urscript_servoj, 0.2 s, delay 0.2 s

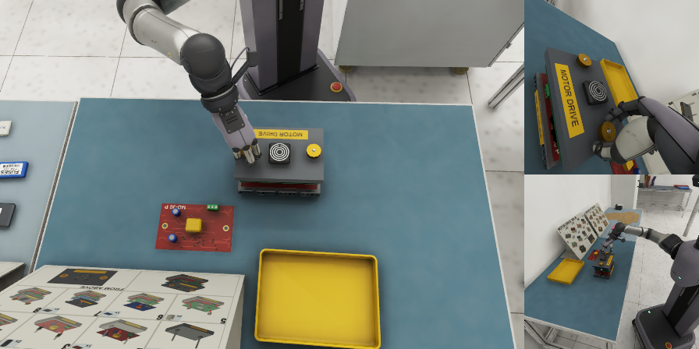R joints 145 108 53 119 -105 -77 15, 412 -378 120, -2 0 -100, 100 -2 -2, 33, tips 13 17 104, 20 62 105, 5 64 105, -9 34 55. Torso joints 622. Base. Camera 717 -472 775, -34 13 -93, 47 88 -5
servoj([2.5322, 1.8800, 0.9277, 2.0741, -1.8313, -1.3424, 0.2690])
rq_move(149)
set_thumb([0.013, 0.017, 0.104])
set_index([0.020, 0.062, 0.105])
set_middle([0.005, 0.064, 0.105])
set_ring([-0.009, 0.034, 0.055])
set_torso([0.622])
set_base([0.000, 0.000, 0.0000])

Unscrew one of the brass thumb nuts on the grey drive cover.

servoj([2.4509, 1.5566, 0.8364, 2.1535, -2.1295, -1.7202, 1.5661])
rq_move(151)
set_middle([0.005, 0.063, 0.105])
set_base([0.000, 0.000, -0.0003])
